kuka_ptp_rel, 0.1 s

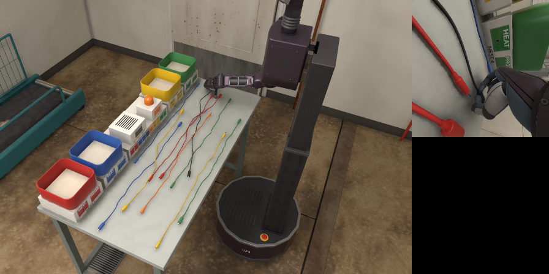R joints 1 12 -11 81 -35 -59 25, 430 -297 2, -11 -56 -82, 98 -19 -1, 4, tips 15 25 91, 16 45 92, 6 37 53, -9 36 47, -18 35 43. Torso joints 839. Base. Camera -38 1313 1262, 21 -68 -70, -94 -33 4

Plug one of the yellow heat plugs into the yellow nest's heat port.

PTP_REL {A1 -0.04, A2 -0.07, A3 -0.03, A4 0.33, A5 0.01, A6 -0.26, A7 -0.15}
GRIP(0.0)
SET_thumb({thumb_x 0.0, thumb_y -6.9, thumb_z 3.0})
SET_index({index_x -1.6, index_y 7.0, index_z 4.0})
